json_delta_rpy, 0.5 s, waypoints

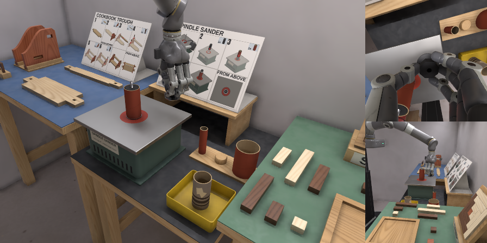R 722 -9 994, 0 0 -100, -14 -99 0, 34, tips 0 -23 175, 30 19 176, 0 33 179, -30 17 176. Camera 129 -654 1399, 60 60 -53, 71 -70 3

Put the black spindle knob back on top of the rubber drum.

{"arm": {"position": {"x": -9.3, "y": 7.1, "z": 65.1}, "rotation": {"roll": 0.1, "pitch": 0.3, "yaw": 58.0}, "grip": 0.13, "thumb": {"thumb_x": 0.0, "thumb_y": -1.9, "thumb_z": 0.9}, "index": {"index_x": 0.0, "index_y": 6.9, "index_z": 1.9}, "middle": {"middle_x": 0.0, "middle_y": -11.8, "middle_z": -2.5}, "ring": {"ring_x": 0.0, "ring_y": 6.5, "ring_z": 1.5}}}
